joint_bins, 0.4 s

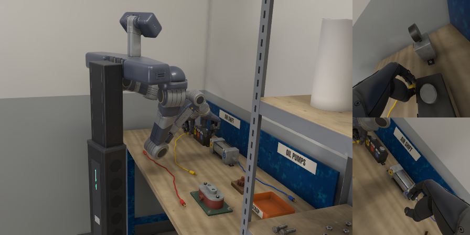R joints -75 24 71 136 -21 -103 -15, 376 -161 178, 0 0 -100, 100 0 0, 26, tips 15 27 124, 24 68 125, 7 68 125, -10 40 66, -21 39 60. L joints 13 69 -91 48 45 -98 127, 592 219 40, 0 0 -100, -2 -100 0, 9, tips 13 -32 125, 24 -54 126, 7 -56 125, -10 -42 56, -22 -42 51. Torso joints 656. Base. Camera -854 -1321 745, 63 72 -28, 76 -65 3

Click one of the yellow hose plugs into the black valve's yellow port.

129 129 127 128 127 128 128 68 128 128 128 128 128 128 128 128 128 128 128 128 128 128 128 173 138 121 220 128 99 131 0 128 128 128 128 128 128 128 128 128 128 128 128 128 128 128 128 128 128 128
